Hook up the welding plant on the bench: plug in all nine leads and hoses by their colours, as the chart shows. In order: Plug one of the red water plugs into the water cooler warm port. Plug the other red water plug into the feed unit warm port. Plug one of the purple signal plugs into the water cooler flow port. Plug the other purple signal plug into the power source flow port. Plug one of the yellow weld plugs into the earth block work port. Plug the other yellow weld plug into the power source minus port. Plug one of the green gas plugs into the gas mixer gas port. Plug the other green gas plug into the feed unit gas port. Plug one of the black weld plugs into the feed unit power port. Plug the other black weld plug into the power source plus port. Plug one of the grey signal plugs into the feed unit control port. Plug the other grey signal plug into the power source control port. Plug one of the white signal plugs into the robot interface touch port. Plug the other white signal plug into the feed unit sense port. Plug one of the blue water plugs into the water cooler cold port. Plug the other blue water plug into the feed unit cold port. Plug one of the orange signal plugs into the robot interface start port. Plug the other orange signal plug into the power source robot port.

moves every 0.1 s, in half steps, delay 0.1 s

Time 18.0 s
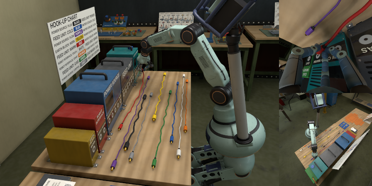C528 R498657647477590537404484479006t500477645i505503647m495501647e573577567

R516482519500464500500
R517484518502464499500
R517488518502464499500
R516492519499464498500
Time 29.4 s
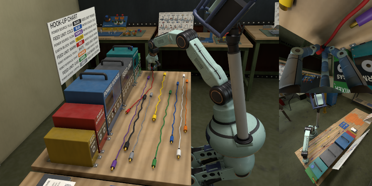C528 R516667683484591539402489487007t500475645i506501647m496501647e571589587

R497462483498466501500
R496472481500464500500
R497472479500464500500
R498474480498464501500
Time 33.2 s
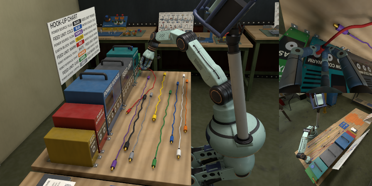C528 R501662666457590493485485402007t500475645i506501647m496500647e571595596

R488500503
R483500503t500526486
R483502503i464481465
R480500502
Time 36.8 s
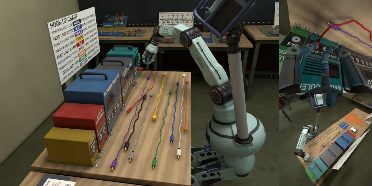C528 R508650661458591495480485403019t500466646i508505647m492505646e576586588

R477492418493530483500
R475496419491532485500
R475496419489532486500
R475496419489530486500
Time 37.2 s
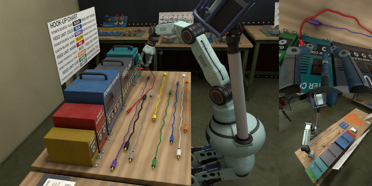C528 R504647640470595499452484414019t500466646i508505647m492505646e575578572

R475498419489530486500
R474498418487532487500
R475500422487532489500
R475502422485532490500
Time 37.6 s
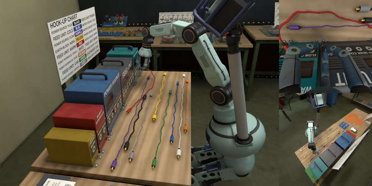C528 R499647622479598497431483429019t500466646i508505647m492505646e575576565

R477502421485530490500
R477504421485530490500
R478506420483532491500
R478510423483532491500
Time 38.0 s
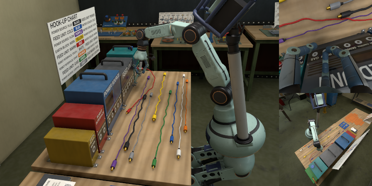C528 R494648604486598491415483450019t500466646i508505647m492505646e573575560

R479510422483530494500
R479512422483530494500
R479512422481532495500
R479516422482532497500
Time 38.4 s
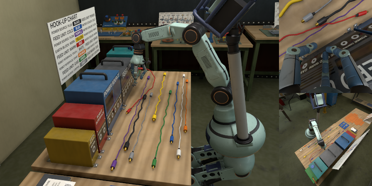C528 R490650589488598483406483470019t500466646i508505647m492505646e573575558

R481516421483532499500
R481518421481532500500
R481520421481530500500
R482520422481530500500
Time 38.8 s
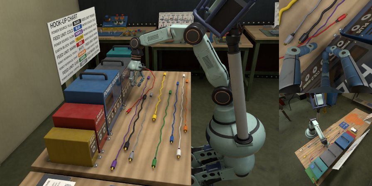C528 R486653571484595473401483497019t500466646i508505647m492505646e573574554

R483520420480532502500
R484520421481532504500
R485520423481530504500
R485528428484526505500
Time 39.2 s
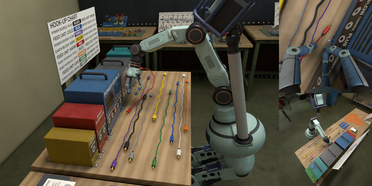C528 R481658551475590464405484526019t500466646i508505647m492505646e575572550

R489536442487522505500
R493542465491514505500
R497540488
R499524498
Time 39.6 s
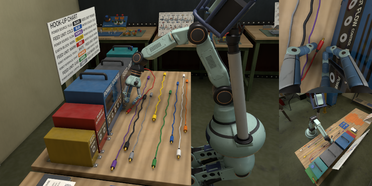C528 R479665540468587461410485540019t500466646i508505647m492505646e575572549

R501508502500500500500
R501500502
hold
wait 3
R493514504499502498500
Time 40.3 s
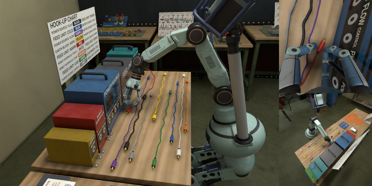C528 R479668540468586461410484540019t500466646i508505647m492505646e574573549

R486528508498502497500
R488534507
R496534505
R501526502
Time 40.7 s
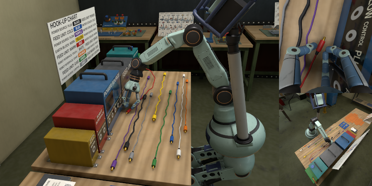C528 R477674541469587461410487541019t500466646i508505647m492505646e570575550

R500520500
hold
R500506500
Rt500500501
